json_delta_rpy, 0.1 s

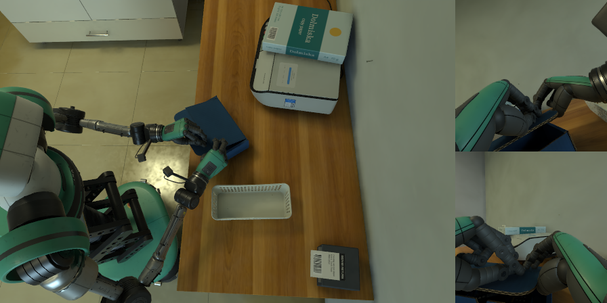R 569 -24 109, 45 74 -50, 79 -6 62, 1, tips 3 39 122, 21 48 122, 3 60 125, -10 43 56, -22 41 51. L 528 -11 123, 66 -49 -57, -59 13 -80, 0, tips 15 -50 121, 25 -49 125, 6 -52 124, -10 -41 62, -22 -39 56. Base. Camera 481 -481 1078, 10 38 -92, 90 -43 -8

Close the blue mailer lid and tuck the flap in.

{"right": {"grip": 0.00}, "left": {"position": {"x": -0.6, "y": 0.1, "z": 1.5}, "thumb": {"thumb_x": 0.2, "thumb_y": -1.0, "thumb_z": 0.1}}}
